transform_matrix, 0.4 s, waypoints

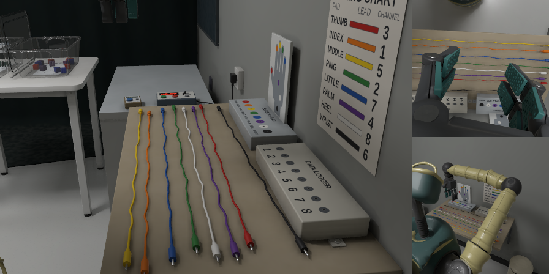R 450 293 1139, 0 0 -100, 3 100 0, 70. Base. Camera 718 -573 1219, -9 92 -38, 100 10 0
matrix: -1.000 0.027 0.001 0.450 0.027 1.000 -0.001 0.293 -0.001 -0.001 -1.000 1.139; gripper: 0.070
base: 0.000 0.000 0.000

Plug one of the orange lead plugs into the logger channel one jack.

matrix: -0.906 0.423 -0.003 0.491 0.423 0.906 -0.004 0.160 0.001 -0.004 -1.000 1.073; gripper: 0.045
